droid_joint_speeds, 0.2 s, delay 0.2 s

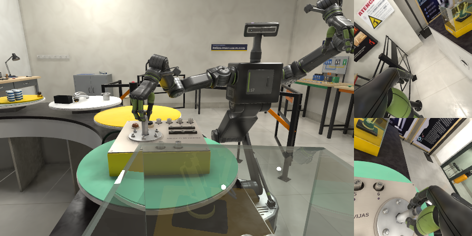R joints 55 70 -19 67 46 -84 22, 480 -674 256, -1 -1 -100, 74 -68 0, 16, tips 14 31 124, 23 62 125, 6 63 126, -10 43 56, -22 41 51. L joints 131 28 -85 86 93 -97 58, 477 95 503, 0 0 -100, -100 0 0, 96, tips 15 12 123, 21 -106 124, 4 -106 125, -13 -107 122, -28 -104 102. Torso joints 378. Base. Camera 1250 -665 464, -95 14 -27, 15 99 0

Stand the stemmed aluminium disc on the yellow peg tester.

[0.02, -0.01, -0.01, -0.03, -0.01, 0.00, -0.02, 0.69, -0.001, -0.024, 0.001, 0.000, 0.028, 0.000, 0.000, 0.029, 0.001, 0.001, -0.001, 0.017, -0.002, -0.005, 0.010, 0.00, -0.01, 0.00, -0.01, 0.00, 0.00, 0.00, 0.00, 0.000, 0.000, 0.000, 0.000, 0.000, 0.000, 0.000, 0.000, 0.000, 0.000, 0.000, 0.000, 0.000, 0.000, 0.000, 0.000, 0.000, 0.000, 0.00]
